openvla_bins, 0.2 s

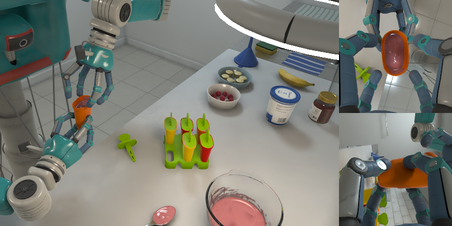R -216 24 717, 26 -67 69, 72 -34 -60, 29, tips 0 -17 122, 22 0 123, 0 25 123, -18 0 122. L -201 -38 692, -34 92 21, -78 -15 -61, 62, tips 0 38 123, 37 0 123, 0 -37 123, -37 0 123. Camera 602, 7 -80 -60

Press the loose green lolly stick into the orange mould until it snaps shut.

128 128 128 128 128 128 28 128 128 128 128 128 128 128 128 128 128 128 128 134 114 128 125 123 124 125 128 128 128 128 128 128 128 128 128 128 128 128
